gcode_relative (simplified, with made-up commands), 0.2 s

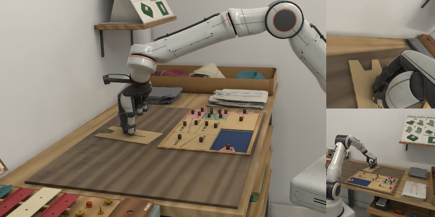R 709 308 37, 0 0 -100, 87 -50 0, 2, tips 21 53 177, 34 77 178, 9 77 178, -14 57 93, -30 55 84. Base. Camera -323 1276 503, 65 -71 -27, -75 -66 -3

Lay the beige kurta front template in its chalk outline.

G91 G1 X-0.8 Y0.0 Z5.6 A0.0 B0.0 C0.0 S0.2
M100 (thumb) -0.1 1.3 -0.4
M100 (index) 0.0 -1.4 0.0
M100 (ring) 0.4 0.0 -1.5
M100 (little) 0.8 0.2 -2.6
